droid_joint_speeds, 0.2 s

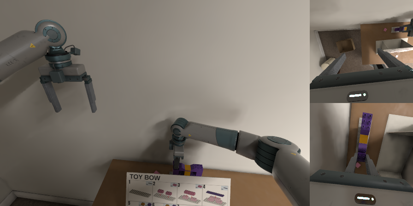R joints 71 23 -88 82 -107 83 -26, 653 -106 887, 0 0 -100, -100 8 0, 31. L joints 98 47 -70 96 -81 115 -128, 598 313 1278, 0 0 -100, 0 -100 0, 128. Torso joints 818. Base. Camera 148 3 1568, 86 1 -50, 2 -100 0

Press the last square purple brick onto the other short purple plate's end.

[-0.02, 0.00, -0.01, -0.01, -0.01, -0.02, 0.00, 0.84, 0.00, 0.00, 0.00, 0.00, 0.00, 0.00, 0.00, 0.00, 0.000, 0.000, 0.000, 0.00]
